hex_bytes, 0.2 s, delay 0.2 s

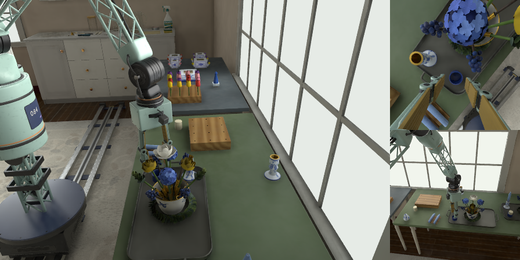R -155 608 877, 1 100 1, -85 1 -53, 63. Base. Camera 689, -1 48 88, 100 3 0

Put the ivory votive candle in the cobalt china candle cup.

6736AB7877F67FB759A4E800800800
